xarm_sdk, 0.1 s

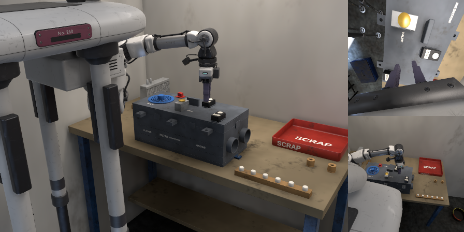R 642 -99 221, -1 -1 -100, 88 47 -1, 31. Base. Camera -447 -881 670, 70 61 -37, 65 -76 -2
arm.set_servo_cartesian([641.9, -98.6, 220.9, -179.5, 0.1, 118.3])
arm.set_gripper_position(241)
base.move(0.0, 0.0, 0.0)

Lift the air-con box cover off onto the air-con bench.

arm.set_servo_cartesian([659.5, -47.3, 223.9, -179.7, -0.4, 104.8])
base.move(-0.1, 0.1, 0.0)
